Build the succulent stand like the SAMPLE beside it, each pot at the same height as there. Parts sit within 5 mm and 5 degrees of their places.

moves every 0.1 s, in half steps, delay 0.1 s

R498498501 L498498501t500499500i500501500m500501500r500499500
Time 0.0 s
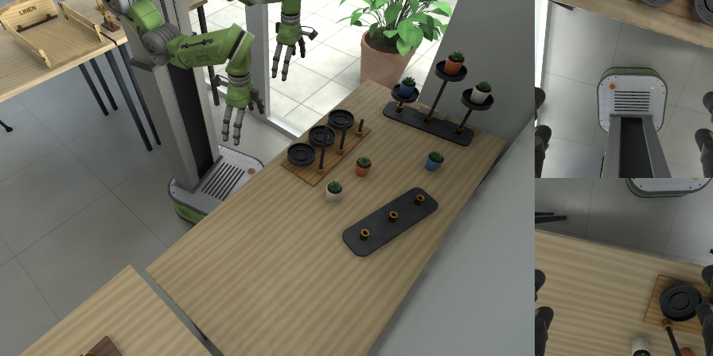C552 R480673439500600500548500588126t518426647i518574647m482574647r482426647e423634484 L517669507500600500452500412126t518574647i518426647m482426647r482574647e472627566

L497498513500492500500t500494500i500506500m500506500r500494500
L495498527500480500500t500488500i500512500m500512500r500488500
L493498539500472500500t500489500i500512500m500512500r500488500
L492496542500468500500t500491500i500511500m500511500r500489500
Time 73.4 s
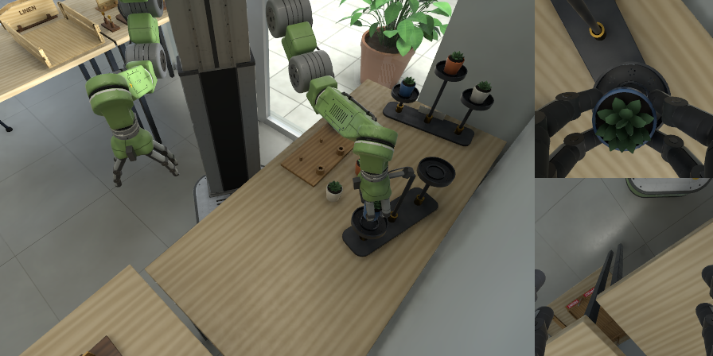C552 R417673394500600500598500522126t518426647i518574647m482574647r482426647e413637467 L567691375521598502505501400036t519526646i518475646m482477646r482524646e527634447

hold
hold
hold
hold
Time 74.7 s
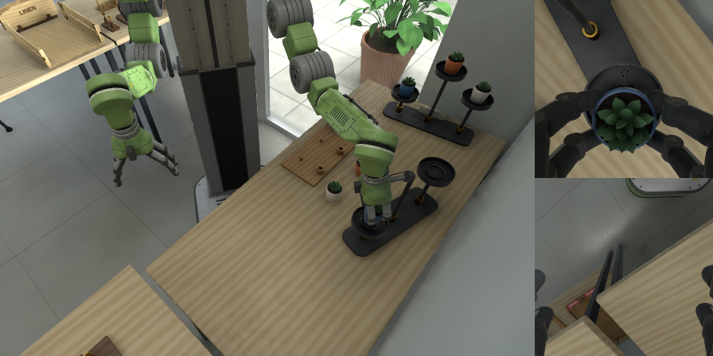C552 R417673394500600500598500522126t518426647i518574647m482574647r482426647e413637467 L567693374521598501505500400036t519526646i518475646m482477646r482524646e527634445

L499520503
L499516503
L499514503
L498508501
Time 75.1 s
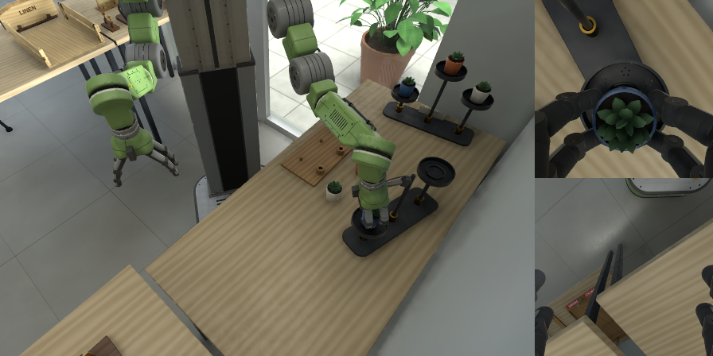C552 R418673394500600500598500522126t518426647i518574647m482574647r482426647e413637467 L567697374521598502505500400036t519526646i518475646m482477646r482524646e527635446

Li501520493m501517495r501482494
Lt499488497i501520493m501517495r501482494
L499500503i501520493m501517495r501482494
Li501520493m501517495r501482494
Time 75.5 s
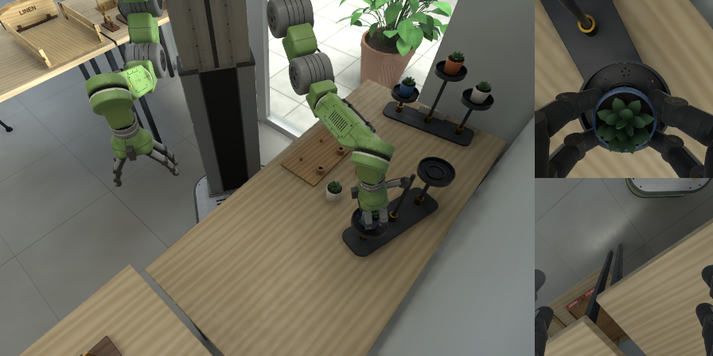C552 R417673394500600500598500522126t518426647i518574647m482574647r482426647e413637467 L567698374521598501505500400036t519526646i518475646m482477646r482524646e527635445

Lt500492498i501513496m501511497r501488497
Lt500498499i500503499m500503499r500497499
L499498503t500501500i500499500m500499500r500501500
Lt500501500i500499500m500499500r500501500
Lt500502500i500499500m500498500r500501500
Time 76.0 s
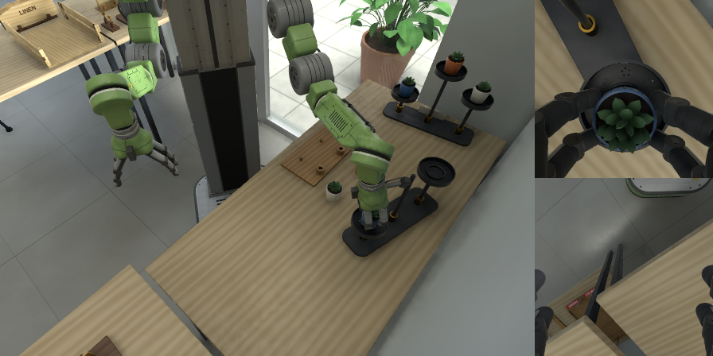C552 R417673394500600500598500522126t518426647i518574647m482574647r482426647e413637467 L567698374521598501505500400040t518529646i518473646m482475646r482526646e527635446

Lt500502500i500498500m500498500r500502500
Lt500507500i500492500m500491500r500508500
Lt500512500i500486500m500486500r500515500
L499492503t500515500i500484500m500483500r500516500
L499476503t500509500i500489500
L501460502
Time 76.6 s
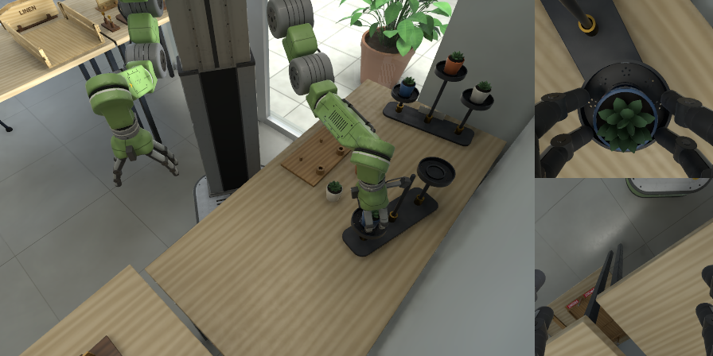C552 R417673394500600500598500522126t518426647i518574647m482574647r482426647e413637467 L567698374521598501505500400064t518541646i518460647m482462646r482539647e527635446

L501452502
L497452504
L495458512501500502500
L490468521499500503500
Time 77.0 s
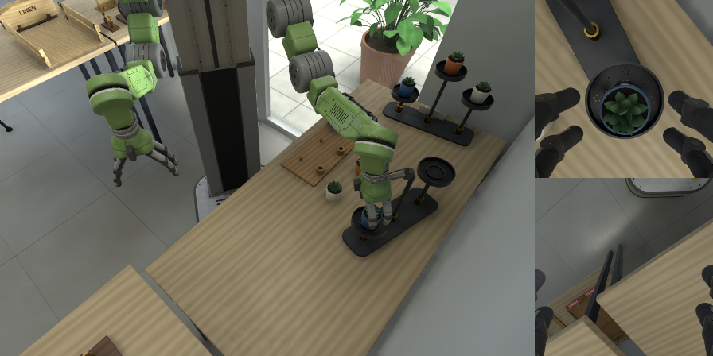C552 R417673394500600500598500522126t518426647i518574647m482574647r482426647e413637467 L567689374521598501505500400073t518544646i518455646m482455646r482544647e527634446

L484474539500500504500
L476478556501500506500
L469486573500500509500
L465498587501500511500
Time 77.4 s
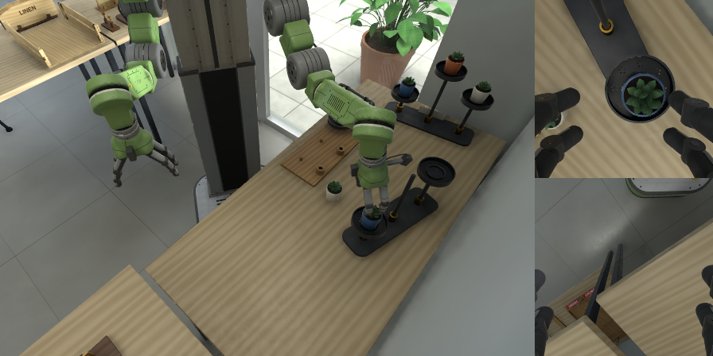C552 R418673394500600500598500522126t518426647i518574647m482574647r482426647e413637467 L563683381518598500505500400073t518544646i518455646m482455646r482545647e525635452

L463518592502500513500
L465538588500500513500
L469558582501500515500
L474570570502500513500
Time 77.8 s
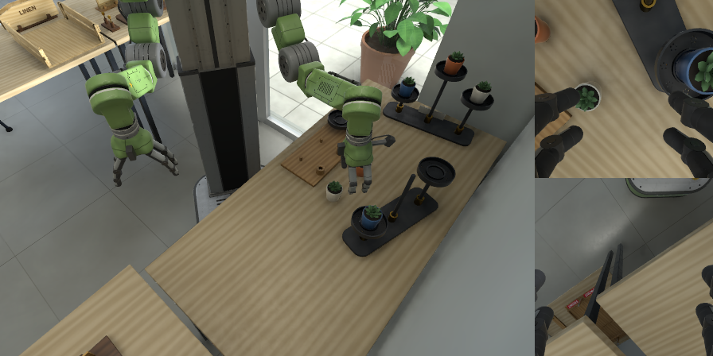C552 R417673394500600500598500522126t518426647i518574647m482574647r482426647e413637467 L556686399510600499504499400073t518544646i518455646m482455646r482545647e520641468

L478574555501500511500
L482568540500498509500
L486556527501500506500
L493542517500500504500
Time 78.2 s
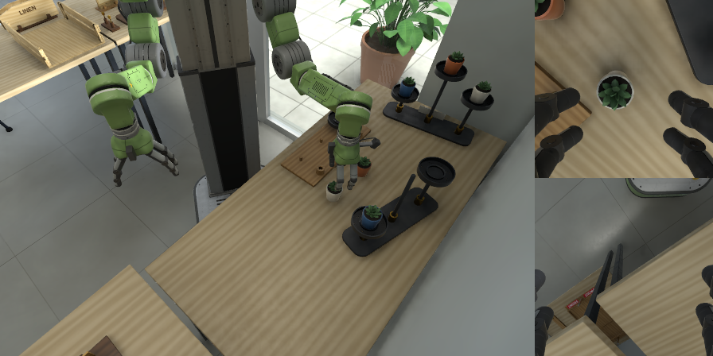C552 R417673394500600500598500522126t518426647i518574647m482574647r482426647e413637466 L551701411502600500505500400073t518544646i518455646m482455646r482545647e516647479

L497522508
hold
hold
L497530504t500498500i500501500m500502500r500499500
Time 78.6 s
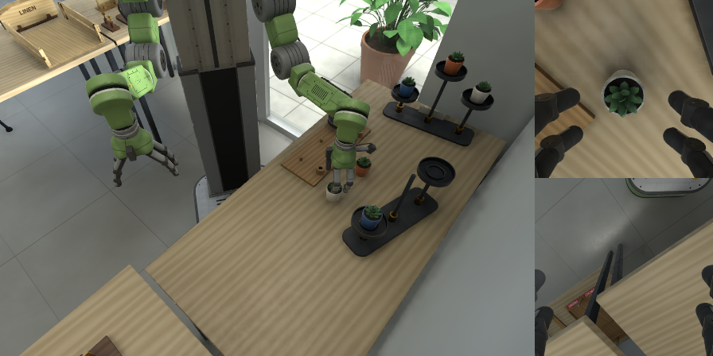C552 R417673394500600500598500522126t518426647i518574647m482574647r482426647e413637466 L550707412499600500505500400073t518544646i518455646m482455646r482545647e515648481

L497560504t500495500i500505500m500505500r500495500
L497570504t500495500m500505500
L498556501t500499500i500501500m500501500r500499500
L498532501t500493499i500510499m500510499r500490499
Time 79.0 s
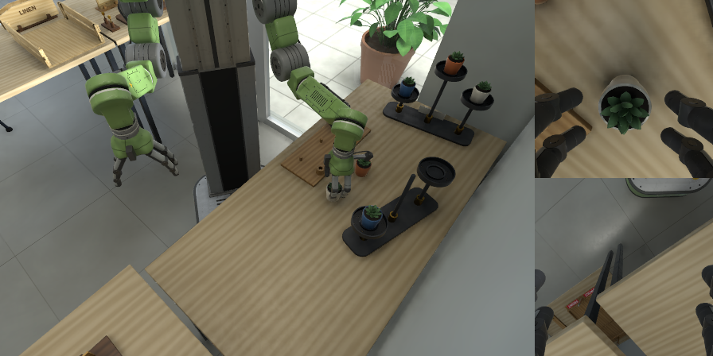C552 R417673394500600500598500522126t518426647i518574647m482574647r482426647e413637466 L550716413499600500505500400066t518541646i518458646m482459646r482541647e515650481

Lt500499500i500502500m500502500r500498500
L501500502t500495500i500507500m500507500r500493500
Lt500502501i500497501m500497501r500503501
Lt500498500i500502500m500502500r500498500
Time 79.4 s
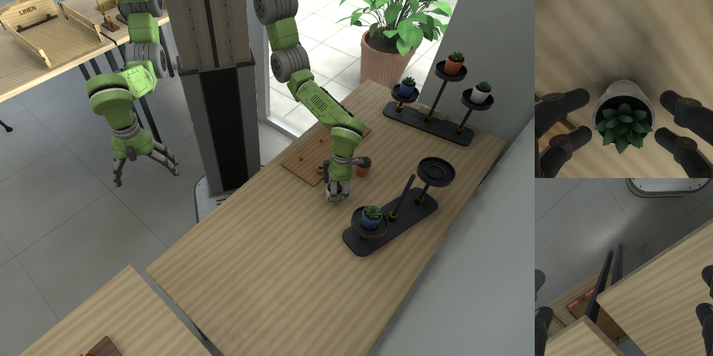C552 R417673394500600500598500522126t518426647i518574647m482574647r482426647e413637466 L550721413499600500505500400058t518537646i518463646m482464646r482536646e515651481

L499498503t500493500i500507500m500507500r500493500
Lt500488500i500512500m500512500r500488500
Lt500488500i500512500m500512500r500488500
Lt500488500i500512500m500512500r500488500
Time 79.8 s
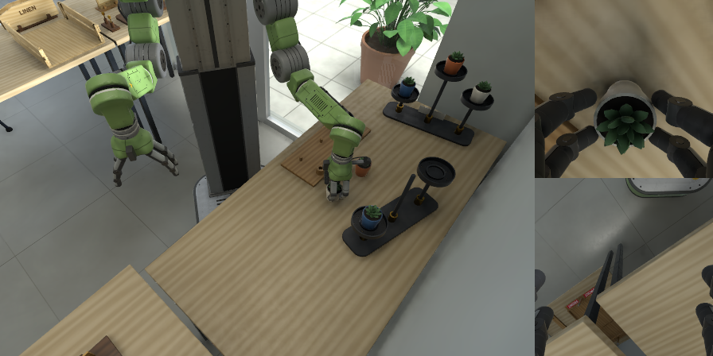C552 R417673394500600500598500522126t518426647i518574647m482574647r482426647e413637466 L550721413500600500505500400041t518528647i518471647m482472647r482528647e515651481

Lt500499500i500502500m500502500r500498500
Lt500495498i500509497m500508497r500492497
Lt500490496i500517494m500516494r500484494
L500496500t500486495i500521493m500520493r500480493
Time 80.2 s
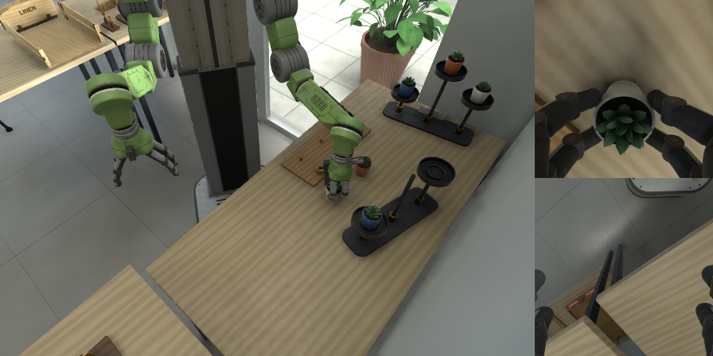C552 R417673394500600500598500522126t518426647i518574647m482574647r482426647e413637466 L550721413500600500505500400036t519526647i518474647m482475647r482525647e515651481

L500482500
L503466501t500491497i500513496m500512496r500487496
L512448501
L524436499i500514496m500513496r500486496
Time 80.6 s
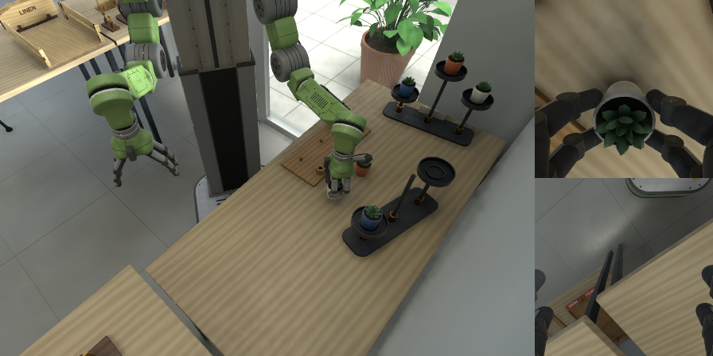C552 R418673394500600500598500522126t518426647i518574647m482574647r482426647e413637466 L550716413500600500505500400035t519525646i518475646m482476646r482525646e515651482

L544428499t499489497i500517495m500515496r500484495
L562426499t499488496i500519494m500517494r500482494
L572424496502500499500t499487496i500520493m500518494r500481494
L576424496
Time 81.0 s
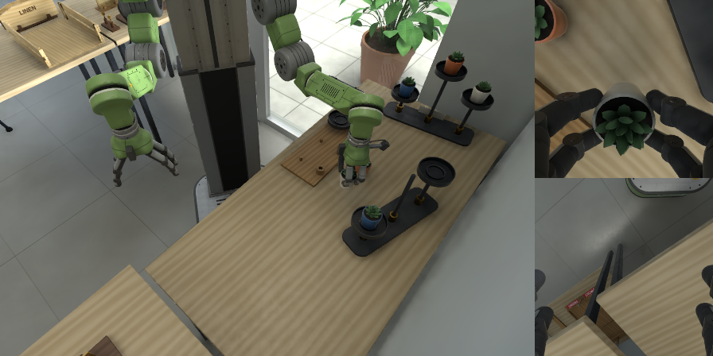C552 R417673394500600500598500522126t518426647i518574647m482574647r482426647e413637466 L560702412500600499505499400034t519525646i518475646m482476646r482524646e519647478

L578424495
L577426498
L576426496
L578428495
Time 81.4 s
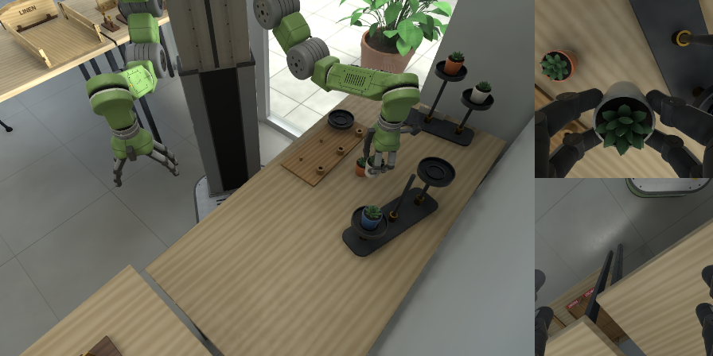C552 R418673394500600500598500522126t518426647i518574647m482574647r482426647e413637466 L577686411500600500505500400034t519525646i518475646m482476646r482524646e528640470

L583434493
L587442491
L592454488
L593470485
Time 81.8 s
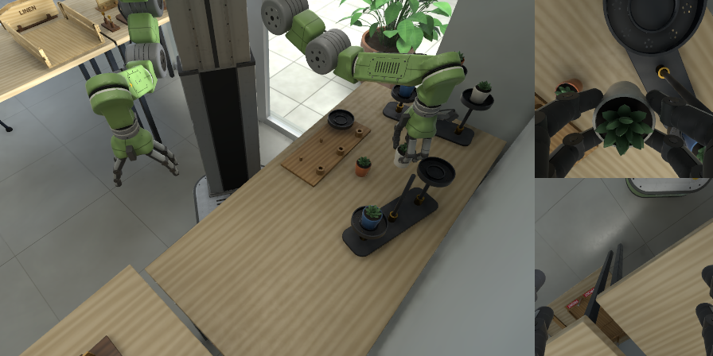C552 R418673394500600500598500522126t518426647i518574647m482574647r482426647e413637466 L595674409499600500505500400034t519525646i518475646m482476646r482524646e540630462

L588488484
L574502484
L556512486
L537514489
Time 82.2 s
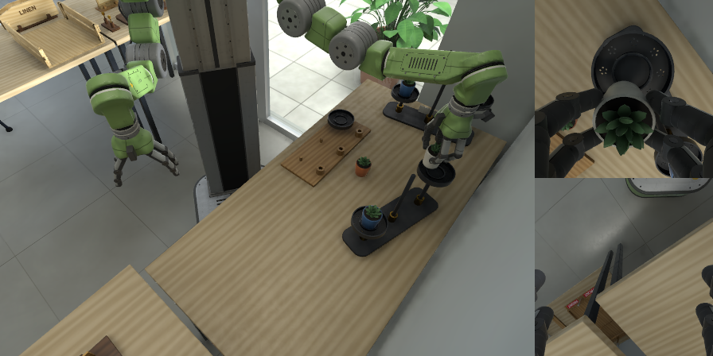C552 R418673394500600500598500522126t518426647i518574647m482574647r482426647e413637467 L613672405499600501505501400034t519525646i518475646m482476646r482524646e554622455

L518508496
hold
L496498502
hold
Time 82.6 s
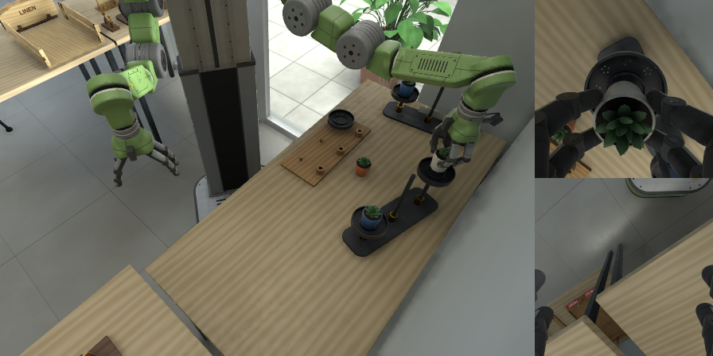C552 R418673394500600500598500522126t518426647i518574647m482574647r482426647e413637467 L617674404499600501505501400034t519525646i518475646m482476646r482524646e558620453

hold
hold
L496498500
hold
hold
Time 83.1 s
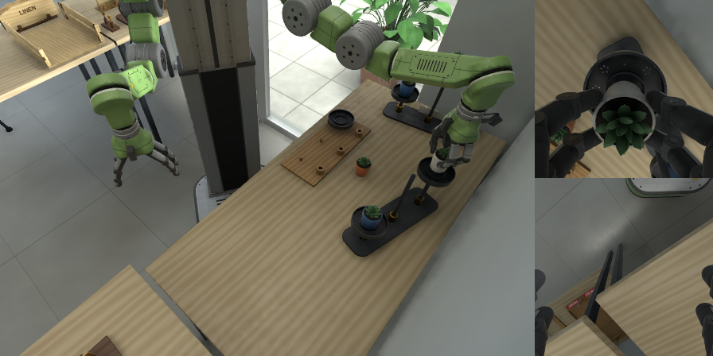C552 R418673394500600500598500522126t518426647i518574647m482574647r482426647e413637467 L616674404500600500505500400034t519525646i518475646m482476646r482524646e557620453

hold
L499504503
L501514502
L500518500
L498518501
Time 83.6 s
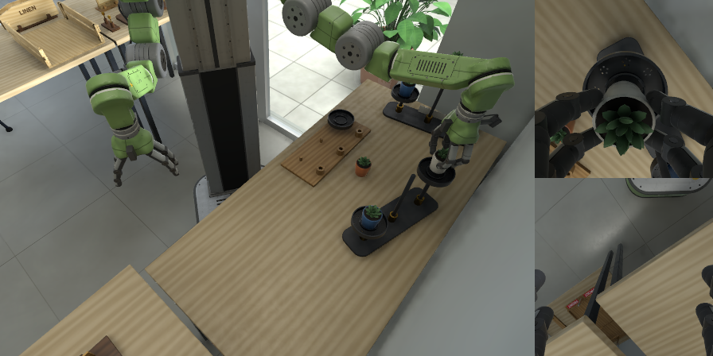C552 R418673394500600500598500522126t518426647i518574647m482574647r482426647e413637467 L617676404500600500505500400034t519525646i518475646m482476646r482524646e558621453

L496516502
L496514502
L496506502
hold
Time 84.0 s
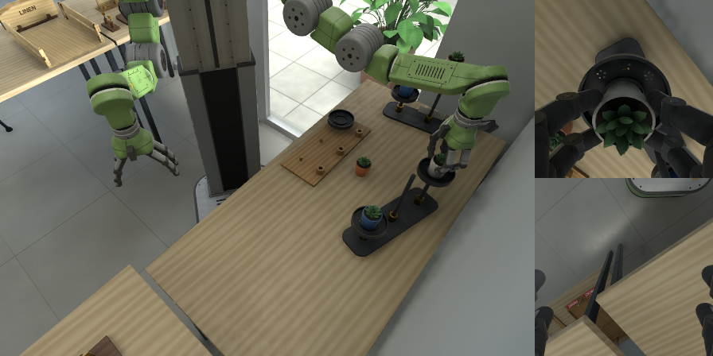C552 R418673394500600500598500522126t518426647i518574647m482574647r482426647e413637467 L617680404500600500505500400034t519525646i518475646m482476646r482524646e557622453

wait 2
Lt500490497i500515496m500514496r500486496
Lt500497499i500505499m500505499r500495499
Lt500501500i500499500m500499500r500501500
Lt500501500i500499500m500499500r500501500
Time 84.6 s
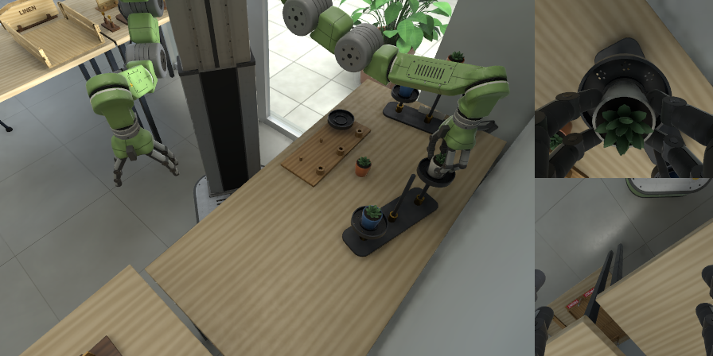C552 R418673394500600500598500522126t518426647i518574647m482574647r482426647e413637467 L617680404500600500505500400037t519527646i518473647m482474646r482526647e557622453

Lt500502500i500498500m500498500r500501500
Lt500502500i500498500m500498500r500502500
Lt500506500i500494500m500494500r500506500
L498494501t500511500i500488500m500489500r500514500
L498478501t500515500i500485500m500484500r500516500
